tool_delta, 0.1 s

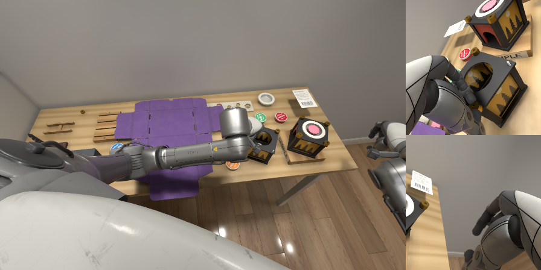R 536 517 316, 17 95 26, 38 -31 87, 14, tips 16 29 122, 18 72 124, 7 47 80, -11 43 71. L 171 605 372, -1 100 0, -72 0 -69, 3, tips 17 -37 122, 19 -64 123, 7 -48 70, -11 -45 62. Base. Head 24 56. Camera 1510, 0 83 56, 100 0 0

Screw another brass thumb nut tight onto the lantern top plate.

R500500500500500500499t500500500i500500500m500500500r500500500 L500499500501501540497t502478491i504521488m500499498r500500499 B500500500 E499500
